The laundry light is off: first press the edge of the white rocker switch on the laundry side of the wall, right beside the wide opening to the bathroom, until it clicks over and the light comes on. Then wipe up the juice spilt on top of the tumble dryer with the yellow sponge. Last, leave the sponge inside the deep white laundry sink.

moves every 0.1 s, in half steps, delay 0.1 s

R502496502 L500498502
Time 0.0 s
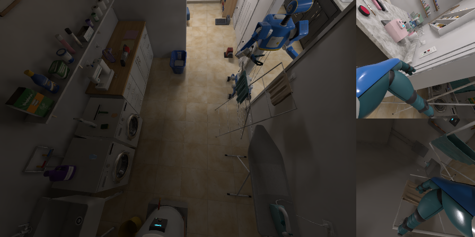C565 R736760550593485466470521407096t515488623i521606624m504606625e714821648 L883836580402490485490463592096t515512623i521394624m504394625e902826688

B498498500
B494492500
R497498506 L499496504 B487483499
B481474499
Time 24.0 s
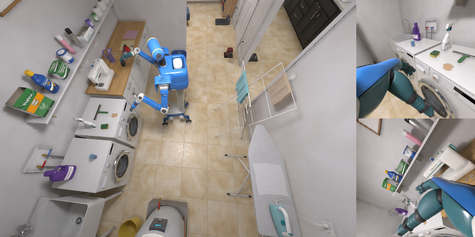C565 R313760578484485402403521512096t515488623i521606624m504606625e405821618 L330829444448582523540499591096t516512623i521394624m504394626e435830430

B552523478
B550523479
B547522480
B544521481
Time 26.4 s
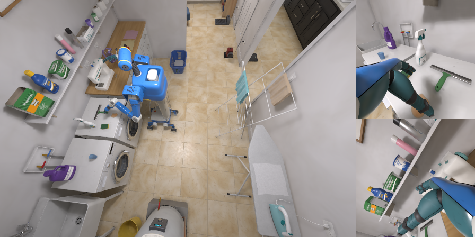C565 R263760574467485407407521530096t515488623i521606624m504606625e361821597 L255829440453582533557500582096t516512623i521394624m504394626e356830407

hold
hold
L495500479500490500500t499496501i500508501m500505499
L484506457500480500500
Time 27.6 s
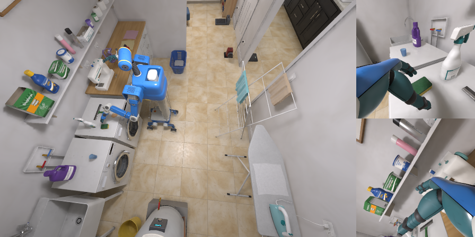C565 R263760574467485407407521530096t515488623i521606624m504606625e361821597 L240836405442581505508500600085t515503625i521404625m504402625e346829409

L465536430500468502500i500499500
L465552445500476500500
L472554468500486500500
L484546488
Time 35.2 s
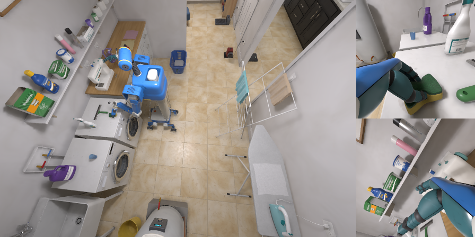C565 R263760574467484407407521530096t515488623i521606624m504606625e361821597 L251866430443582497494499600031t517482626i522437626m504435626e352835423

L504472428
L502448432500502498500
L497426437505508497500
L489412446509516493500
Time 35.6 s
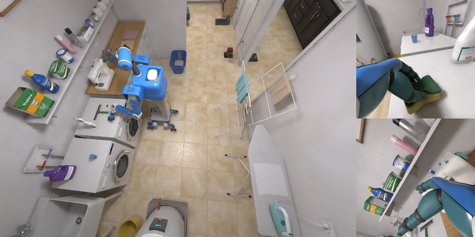C565 R263760574467485407407521530096t515488623i521606624m504606625e361821597 L251857417444583499496498600030t516481626i522437626m504435627e354833415

L480408453512524490500e471472445
L474408458516530488500e460466444
L469414461518532486500e455462449
L469416461518532486500e449454446
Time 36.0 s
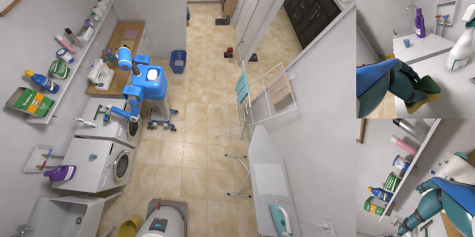C565 R263760574467485407407521530096t515488623i521606624m504606625e361821597 L246839409453586518514487598030t516481626i522437626m504435627e347827405

L471418464516532486500e447450448
L478428469514526488500e453456459
L485446478511520492500
L492468489
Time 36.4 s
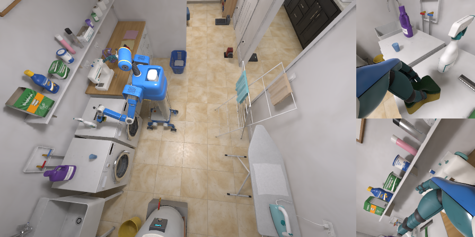C565 R263760574467485407407521530096t515488623i521606624m504606625e361821597 L241826404464587533530477593030t516481626i522437626m504435627e340820398

L499486496502504498500
L502496500
hold
hold
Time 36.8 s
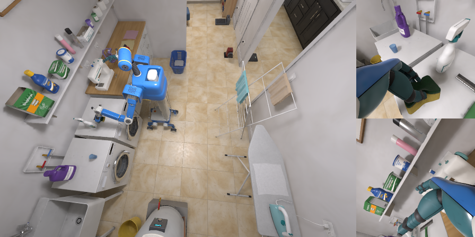C565 R263760574467485407407521530096t515488623i521606624m504606625e361821597 L240824403467587536532475591030t516481626i522437626m504435627e337817396

hold
hold
L502500500
hold
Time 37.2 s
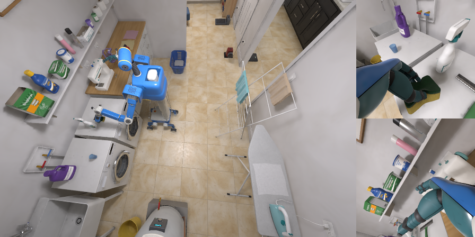C565 R263760574467485407407521530096t515488623i521606624m504606625e361821597 L240824403467587536532475591030t516481626i522437626m504435627e337817396

L502498500
hold
hold
B500501500
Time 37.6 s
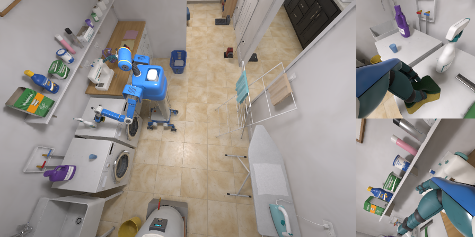C565 R263760574467485407407521530096t515488623i521606624m504606625e361821597 L240824403467587536532475591030t516481626i522437626m504435627e337817396

B500504500
B501508500
B501513500
B501518500
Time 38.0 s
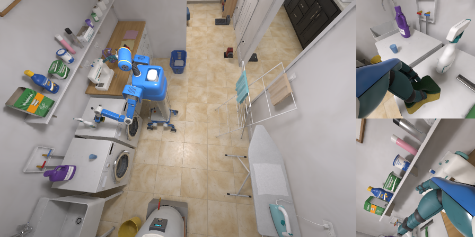C565 R263760573467484407407521530096t515488623i521606624m504606625e361821595 L240824402467587536532475591030t516481626i522437626m504435627e337817394

B502522500
B502526499
B502530499
B503534500
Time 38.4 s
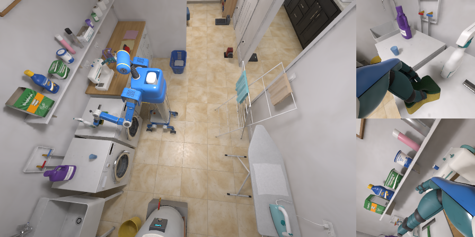C565 R261760562467484407407521530096t515488623i521606624m504606625e359821586 L238824391467587536532475591030t516481626i522437626m504435627e335817385

B503538500
B503542500
B504545500
B504549499
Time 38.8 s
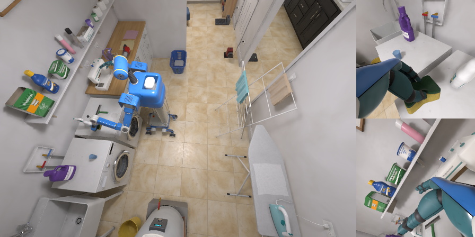C565 R257760543467484407407521530096t515488623i521606624m504606625e355821565 L234824372467587536532475591030t516481626i522437626m504435627e331817364

B504553499
B504556499
B504558500
B505561500
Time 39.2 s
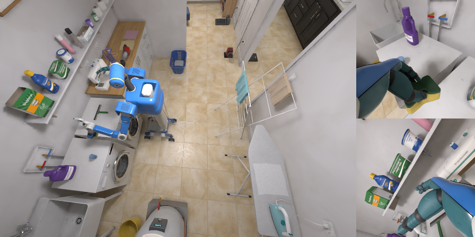C565 R253760522467484407407521530096t515488623i521606624m504606625e352821548 L230824352467587536533475591030t516481626i522437626m504435627e327817347

B505564499
B505566499
B505569499
B506569499
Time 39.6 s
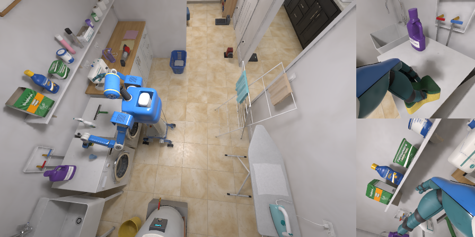C565 R248760495466484407407521530096t515488623i521606624m504606625e347821520 L225824324467587536533475591030t516481626i522437626m504435627e322817320

B506571500
B506573500
B505574499
B505574499
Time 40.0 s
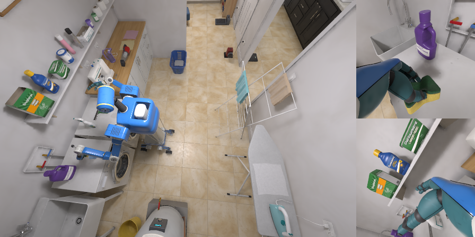C565 R242760460466484407407521530096t515488623i521606624m504606625e340821482 L218824290467587536533475591030t516481626i522437626m504435627e314817281

B506574499
B506575499
B506576500
B506576500
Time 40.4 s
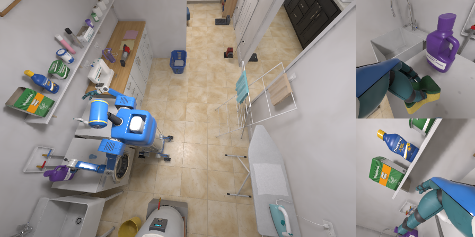C565 R237760432466484407407521531096t515488623i521606624m504606625e335821458 L212824262467587536533475591030t516481626i522437626m504435627e309817258

B506575499
B506574499
B506572499
B505571499
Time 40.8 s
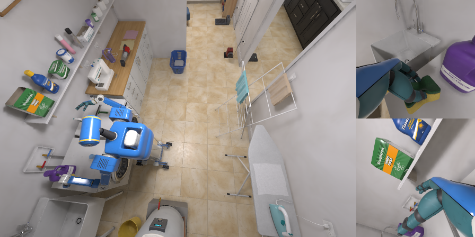C565 R229760396466485407407521531096t515488623i521606624m504606625e328821418 L205824226467587537533474591030t516481626i522437626m504435627e301817218

B505569500
B505567500
B505566499
B505563499
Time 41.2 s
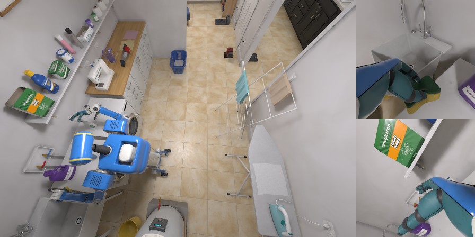C565 R225760371466485407407521531096t515488623i521606624m504606625e323821396 L200824200467587537534475591030t516481626i522437626m504435627e297817195

B505560500
B505558500
B504555499
B504551499
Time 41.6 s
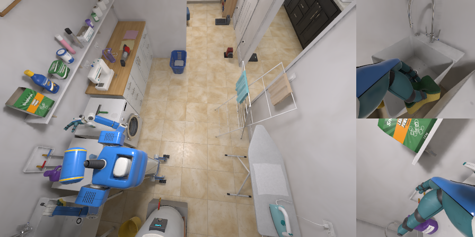C565 R219760342465485407407521531096t515488623i521606624m504606625e317821364 L193824172467587537534474591030t516481626i522437626m504435627e290817164

B504548500
B503545500
B503542499
B503536499
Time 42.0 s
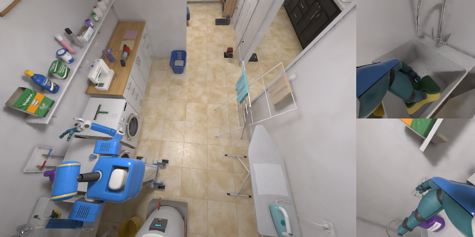C565 R215760322465485407407521531096t515488623i521606624m504606625e314821344 L189824152467587537534474591030t516481626i522437626m504435627e286817144

B503533500
B502529500
B502525500
B501521500
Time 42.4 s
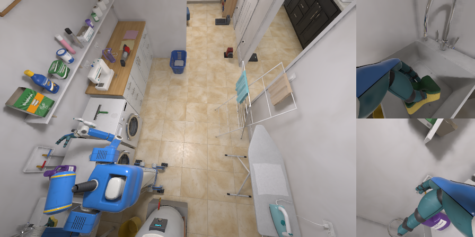C565 R212760310465485407407521531096t515488623i521606624m504606625e311821332 L187824139467587537534474590030t516481626i522437626m504435627e283817131

B501517500
B501512500
B501507500
hold
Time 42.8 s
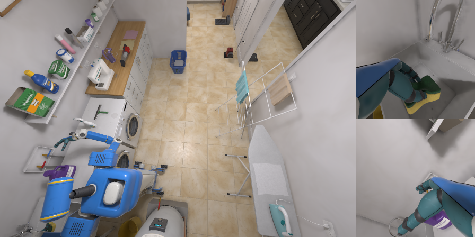C565 R211760304465485407407521531096t515488623i521606624m504606625e310821326 L186824134467587537534474590030t516481626i522437626m504435627e282817126

hold
hold
hold
hold
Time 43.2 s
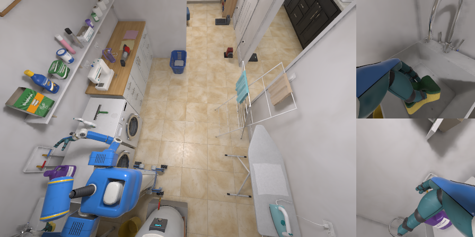C565 R211760305465484408407521531096t515488623i521606624m504606625e310821326 L186824135467587537534475591030t516481626i522437626m504435627e282817126

hold
hold
hold
hold
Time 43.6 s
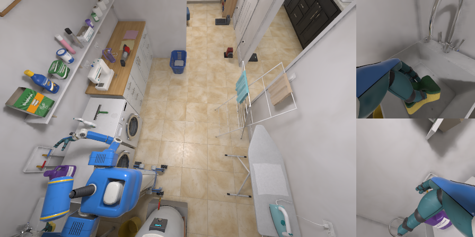C565 R211760305465485408407521531096t515488623i521606624m504606625e310821326 L186824134467587537534475591030t516481626i522437626m504435627e282817126

hold
L502496500e504480472
Le508456441
Le508438426
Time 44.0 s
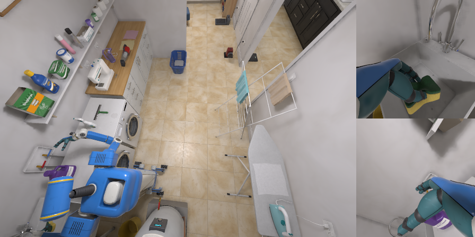C565 R211760305465485408407521531096t515488623i521606624m504606625e310821326 L186824135467587536534475591030t516481626i522437626m504435627e283813120

Le506432430
Le505424434
L502496500e502418440
Le499416447
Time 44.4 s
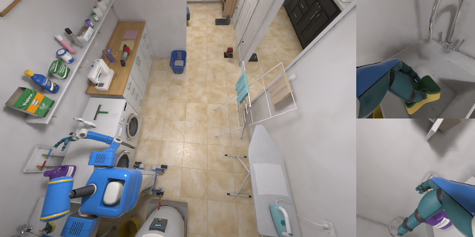C565 R211760305465485408407521531096t515488623i521606624m504606625e310821326 L186824134467587536534475591030t516481626i522437626m504435627e284802109

Le496414455
Le493412463
Le492410469
Le489416478
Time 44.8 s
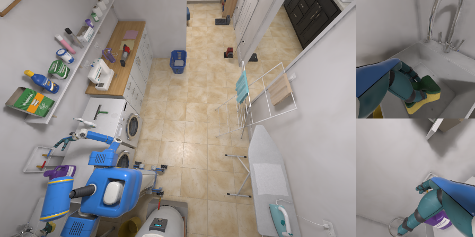C565 R211760305465485408407521531096t515488623i521606624m504606625e310821326 L186824134467587536534475591030t516481626i522437626m504435627e283780098

Le490422484
Le487428492
Le489428494
Le488434498
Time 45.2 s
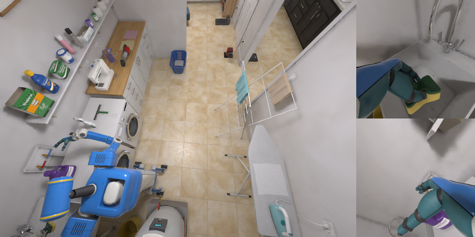C565 R211760305465485408407521531096t515488623i521606624m504606625e310821326 L186824134467587537534475591030t516481626i522437626m504435627e281765096

Le486442502
Re496502499 Le487450504
Re496500499 Le487454506
Le487456508
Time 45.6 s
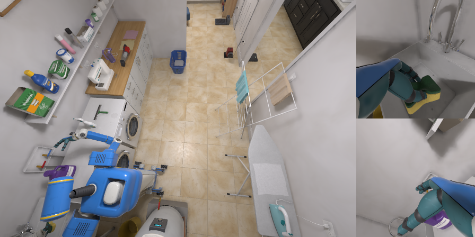C565 R211760305465485408407521531096t515488623i521606624m504606625e310821326 L186824134467587537534475591030t516481626i522437626m504435627e279756096

Le484460510
Le486462510
Le488462510
Le488468510
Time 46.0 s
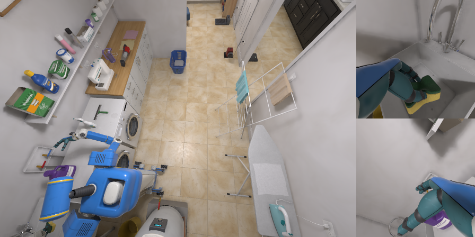C565 R211760305465485408407521531096t515488623i521606624m504606625e310821326 L186824134467587537534474591030t516481626i522437626m504435627e276745099

Le488468510
Le486470512
hold
hold
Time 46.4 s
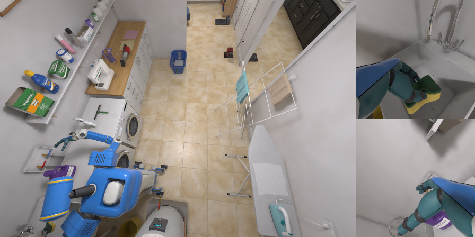C565 R211760305465485408407521531096t515488623i521606624m504606625e310821326 L186824134467587537534475591030t516481626i522437626m504435627e274740100

hold
hold
R502502500e500506502 L502502500e495502503
R502512500e500516502 L502512500e495512503
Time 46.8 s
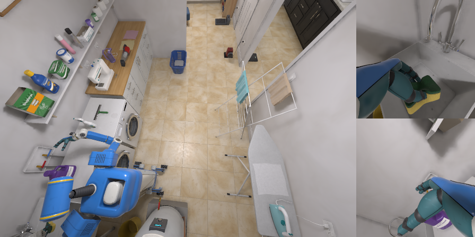C565 R211760305465485408407521531096t515488623i521606624m504606625e310821326 L186824134467587537534474591030t516481626i522437626m504435627e274740101

R502524500e498526502 L502524500e498526502
R502534500e498536500 L502534502e498538500
R504544501e500544498 L502542500e498544502
R504552501e503548496 L502550500e496548501
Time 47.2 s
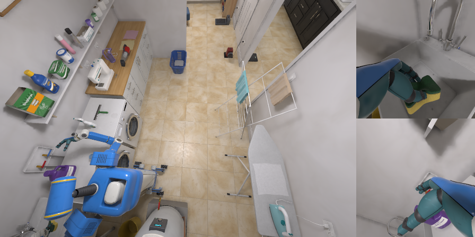C565 R211766305465485408407521531096t515488623i521606624m504606625e310826326 L186831134467587537534474591030t516481626i522437626m504435627e274744101

R504552501e503548496 L502550500e496548501
R502546500e500546498 L504546501e498548502
R502542502e498544500 L502540500e498546500
R502540502e498544500 L502540500e498544500
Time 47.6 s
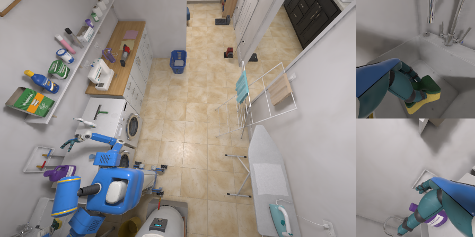C565 R211778305465485408407521531096t515488623i521606624m504606625e311838325 L186842134467587537534474591030t516481626i522437626m504435627e274756101

R504538501e498542502 L502538500e498542502
R502540500e498544500 L502540500e498544502
R502542500e500544500 L502542500e498546500
R502542500e498542500 L502540500e498544500
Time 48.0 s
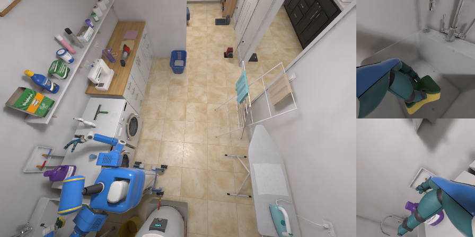C565 R211787305465485408407521531096t515488623i521606624m504606625e310847325 L186851134467587537534474591030t516481626i522437626m504435627e274765101

R504542501e500544500 L502540500e498544502
R504540501e498544502 L504538501e500544500
R504544501e498546500 L504542501e498548500
R502544500e498546500 L502542502e498546502
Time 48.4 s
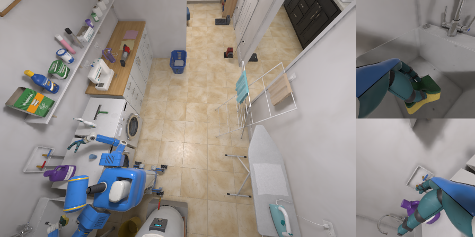C565 R211795305465485408407521531096t515488623i521606624m504606625e311854325 L186859134467587537534474591030t516481626i522437626m504435627e274772101

R502542500e498544500 L502542502e498546502
R502540500e498542502 L502540500e498544500
R502540500e498542500 L502540500e500544500
R502540500e498542500 L502538500e498544500
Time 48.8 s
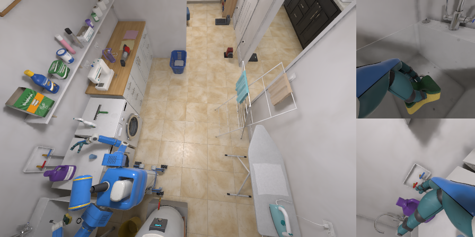C565 R211805305465485408407521531096t515488623i521606624m504606625e311865325 L186869134467587537534474591030t516481626i522437626m504435627e274783101

R502540502e498542500 L502540500e498544502
R502538502e498542502 L502538500e498542502
R504536501e498542502 L502536500e500542500
R504532501e495540503 L502530500e502542500
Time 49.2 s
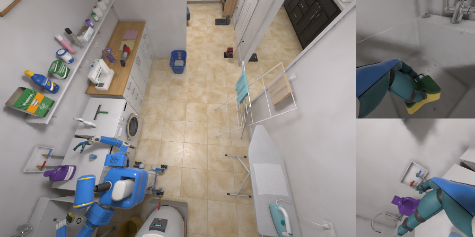C565 R211814305465485408407521531096t515488623i521606624m504606625e310874325 L186878134467587537534475591030t516481626i522437626m504435627e274792101

R502520500e493530505 L502520500e502532500
R502508500 L502508500
hold
hold
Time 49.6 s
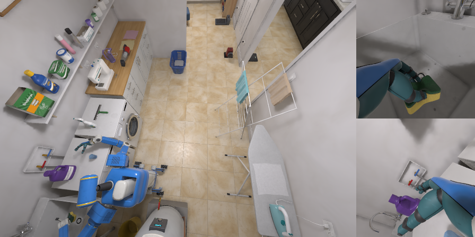C565 R211817305465485408407521531096t515488623i521606624m504606625e310878326 L186881134467587537534475591030t516481626i522437626m504435627e274796101

hold
hold
L494526497507502495500
L485554494514504488500
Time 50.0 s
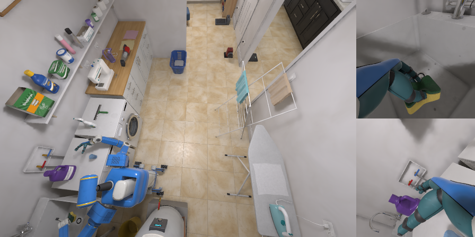C565 R212817305465485408407521531096t515488623i521606624m504606625e310878326 L185883134469587538534473590030t516481626i522437626m504435627e274797101

L475584490517504482500
L467600491519502480500
L464608497517500480500
L463608505511496481500e430570549
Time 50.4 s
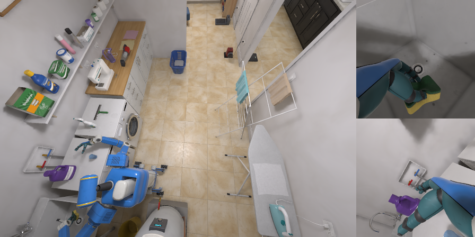C565 R211817305465485408407521531096t515488623i521606624m504606625e310878326 L179902133481585550531457585030t516481626i522437626m504435627e263807106

L464606515504490484500e427574562
L462602523496486485500
L466588529489486490500
L471574532485486494500
